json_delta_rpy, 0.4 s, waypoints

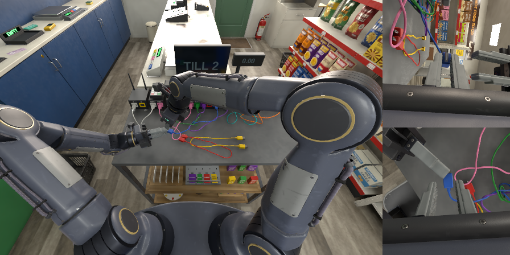R 435 86 1041, 15 30 -94, 89 -45 0, 27. L 442 116 981, 30 -96 0, 0 0 100, 12. Base. Head 0 52. Camera 48 1 1506, 62 0 -79, 0 -100 0

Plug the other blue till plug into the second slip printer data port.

{"right": {"position": {"x": -0.8, "y": -7.1, "z": -19.6}}, "left": {"position": {"x": -0.1, "y": 0.2, "z": 0.1}, "rotation": {"roll": 0.1, "pitch": 0.1, "yaw": 0.0}, "grip": 0.00}, "head": {"pan": -0.1, "tilt": -0.1}}
